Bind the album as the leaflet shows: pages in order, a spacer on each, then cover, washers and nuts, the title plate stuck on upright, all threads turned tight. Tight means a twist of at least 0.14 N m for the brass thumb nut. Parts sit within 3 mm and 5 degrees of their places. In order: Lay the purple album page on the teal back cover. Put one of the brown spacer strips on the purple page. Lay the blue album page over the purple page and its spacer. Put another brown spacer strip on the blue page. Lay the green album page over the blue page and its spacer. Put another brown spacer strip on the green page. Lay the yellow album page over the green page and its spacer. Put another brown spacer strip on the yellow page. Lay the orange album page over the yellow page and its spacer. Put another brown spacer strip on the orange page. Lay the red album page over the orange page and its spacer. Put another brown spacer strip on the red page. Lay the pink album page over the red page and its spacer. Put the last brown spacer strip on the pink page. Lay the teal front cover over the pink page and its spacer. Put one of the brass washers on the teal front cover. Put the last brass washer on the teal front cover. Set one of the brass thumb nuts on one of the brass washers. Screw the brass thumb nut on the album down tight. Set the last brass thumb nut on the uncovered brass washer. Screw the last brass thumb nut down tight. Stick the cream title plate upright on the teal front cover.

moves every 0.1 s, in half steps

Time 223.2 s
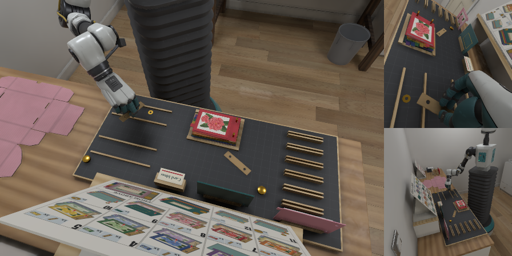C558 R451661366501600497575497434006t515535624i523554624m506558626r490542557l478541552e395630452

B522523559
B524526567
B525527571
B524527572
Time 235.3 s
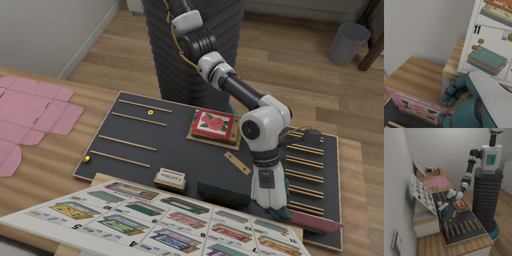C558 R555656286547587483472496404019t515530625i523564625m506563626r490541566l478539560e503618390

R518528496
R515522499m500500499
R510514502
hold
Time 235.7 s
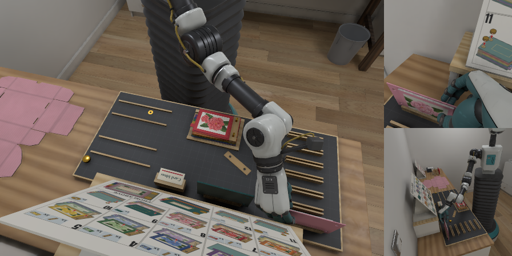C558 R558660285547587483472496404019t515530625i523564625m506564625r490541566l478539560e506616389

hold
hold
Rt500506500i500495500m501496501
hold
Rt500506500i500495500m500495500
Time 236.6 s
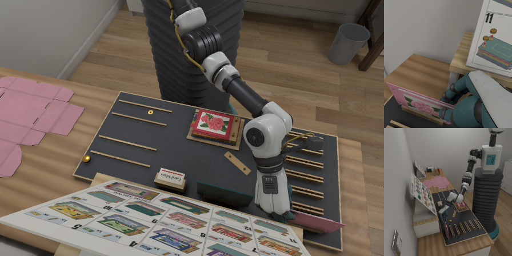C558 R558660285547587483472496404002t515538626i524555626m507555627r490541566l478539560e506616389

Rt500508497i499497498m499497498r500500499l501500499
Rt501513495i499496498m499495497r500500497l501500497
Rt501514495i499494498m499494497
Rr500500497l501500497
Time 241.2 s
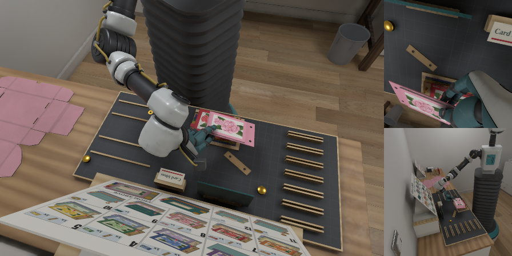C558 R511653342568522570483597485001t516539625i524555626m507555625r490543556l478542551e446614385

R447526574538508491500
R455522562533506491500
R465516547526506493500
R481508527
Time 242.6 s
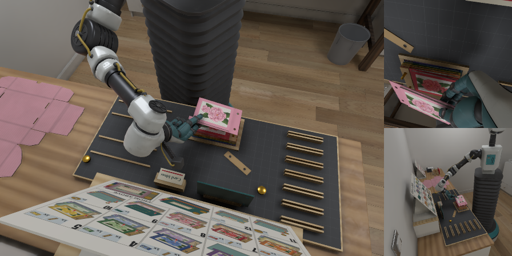C558 R503657354572504569489599506001t516539625i524555626m507555625r490543556l478542551e433610390

R502510501
R502516501498500499500
R501518503
R503516503497502501500
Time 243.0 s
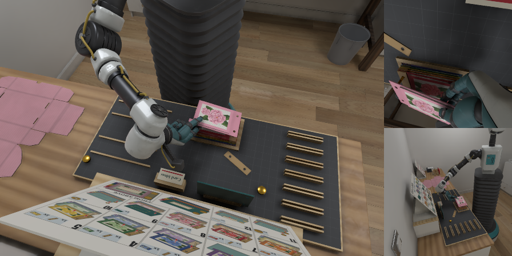C558 R503661354572504569489599506001t516539625i524555626m507555625r490543556l478542551e435612391

R503512503497502501500
R502508501
R499506502t500511496m500496498
R501504503
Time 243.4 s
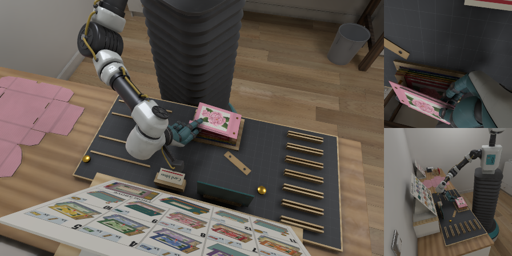C558 R503663354573505569489599505001t516539625i524555626m507555626r490543556l478542551e436614391

R501504503
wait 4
R501498503
hold
R503500503500498500500
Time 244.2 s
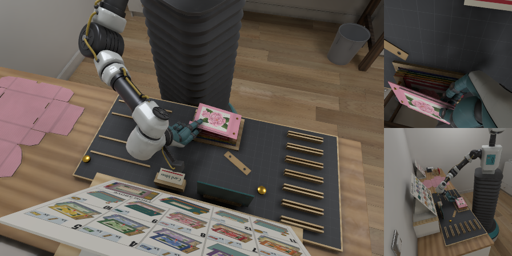C558 R503664354573505569489599505001t516539625i524555626m507555625r490543556l478542551e436614392

R503500503501498503500
R503500503502500505500
R503502503502500507500
hold
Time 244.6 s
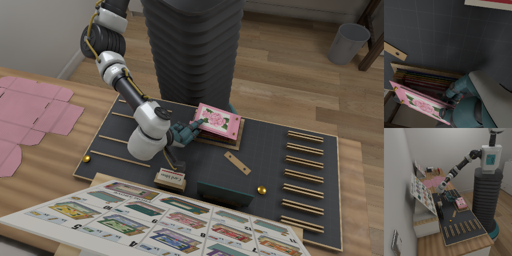C558 R504664354572507569486599505000t516539625i524555625m507554625r490543556l478542551e437615392

R503500503501500503500
Rm499499499
hold
hold
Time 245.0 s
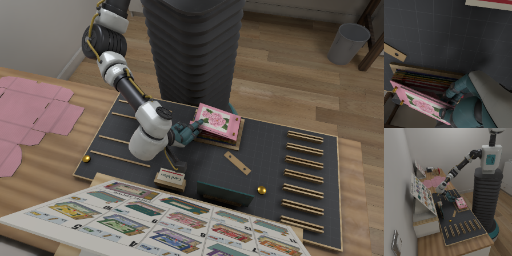C558 R504664354572507569485599506001t516539625i524555625m506554625r490543556l478542551e438615391

R500500504496500505500t501506499i499497499
R500500504489500511500t501500500i500499500m501500500
R500498506482500519500t500498500i500502500m501502500
R500498506476500523500t500496499i500505500m500505500
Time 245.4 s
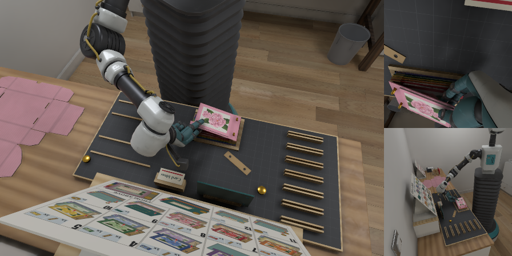C558 R504665354571514569480598501002t516537625i524555626m507554625r490543556l478542551e436615392

R497498507476500525500t499495499i500507500m500508500r500499502l500499501
R493498508476500525500i500504500m500508500r500496504l501497503
R486498510479500522500t499498500m500509502r500499505l500499504
R479498509484500515500m499508502r500499503l500499503
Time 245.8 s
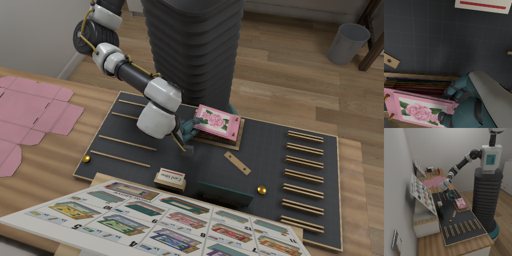C558 R502665355566538564463591484013t515532624i524561625m507560624r490541559l478540553e431613395

R472498511489500511500m499506502r500501504l500499505
R470498512493500506500m500499500
R468496511496500505500m500497500r500501503l501500504
R469490510496500505500r500500502
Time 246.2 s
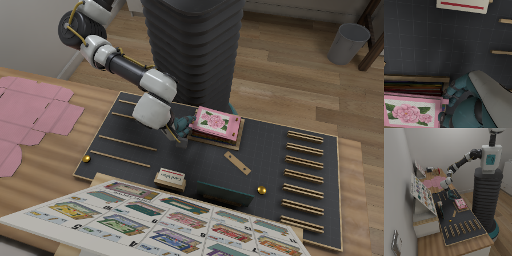C558 R497666357564545562458588480015t515532625i524561625m506564626r490541563l478539558e424607395

R470478506m500498500
R473468503497500501500r500499501
R479462499r500499501
R484464498
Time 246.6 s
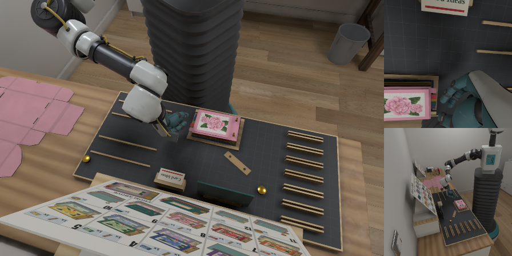C558 R491662357564547561456587478014t515532625i524561625m506561625r490541565l479539560e416590390

R492476499
Rt500501500
hold
hold
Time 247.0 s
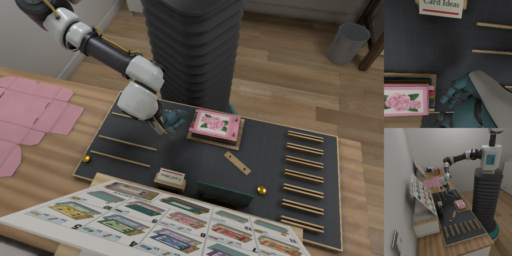C558 R490658357564547561457587478013t515533625i524561625m506561625r490541566l479539560e415582387

R511502481494498504500t500497500i500503500m500503500
R522506457486496508500
R543512437479496511500
R556516429474496514500
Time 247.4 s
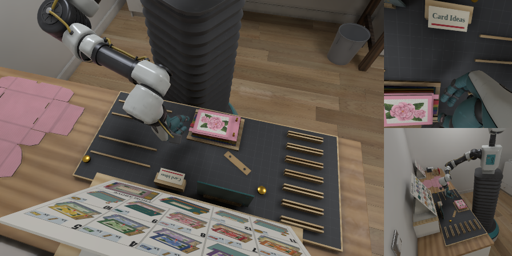C558 R492660350560554559454584471018t515530625i524564625m506564625r490541566l479539560e422600391

R570522428470498517500
R577526431467498520500
R576528439466498523500
R569528451465500525500
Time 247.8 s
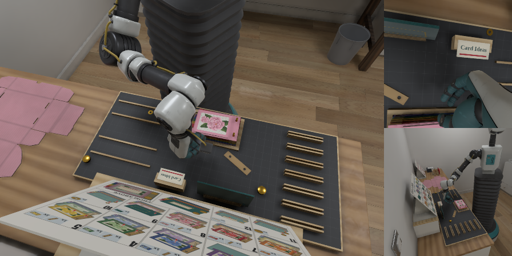C558 R504665337553569549446572456019t515530625i524564625m506564626r490541566l479539560e451624394

R562522466466500528500
R558514477467502530500
R561504486470504536500
R560496495471506536500
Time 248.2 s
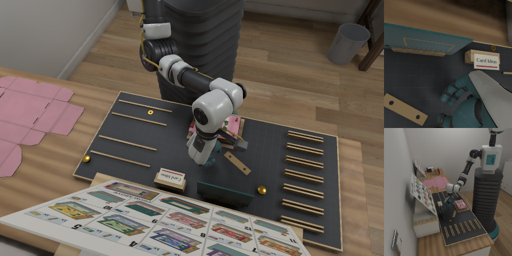C558 R516670329536588530433547443019t515530625i524564625m506564626r490541566l479539560e477631399

R560492499473506537500
R555490501473506537500
R551494502474506535500
R546498502475506533500
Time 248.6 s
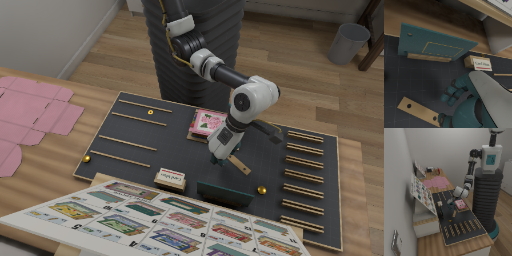C558 R526670328515598514423520440019t515530625i524564625m506564626r490541566l479539560e498631405

R537500503476504530500
R529498507479502522500
R517496506484502513500
hold
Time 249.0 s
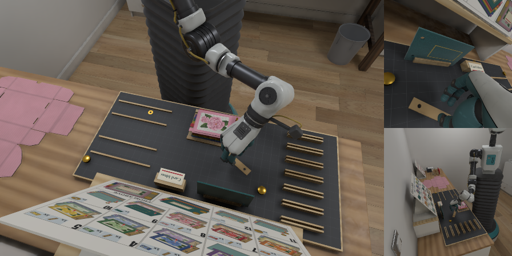C558 R531670328499600500420500440019t515530625i524564625m506564626r490541566l479539560e507629410

R501496503497500501500
hold
R501498503
R501500503
R501510503
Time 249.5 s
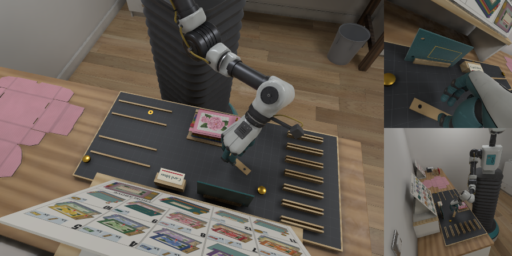C558 R531670328499600499420499440019t515530625i524564625m506564626r490541566l479539560e507629410

R500520504501500498500
R500528504
R499528504501498498500
R499522504
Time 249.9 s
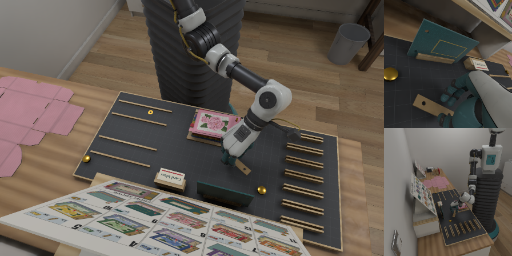C558 R531675328500600500420500440019t515530625i524564625m506564626r490541566l479539560e507629410

R499512504
R501504503
hold
hold
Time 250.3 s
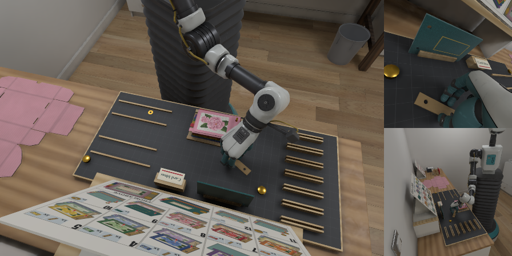C558 R531677328500600500420500440019t514530624i524564625m506564626r490541566l479539560e507629410

Rt501503500i500497500m500497500
Rt501505500i500495500m500495500
Rt501501500i500494500m500495500
Ri500494500m500499500
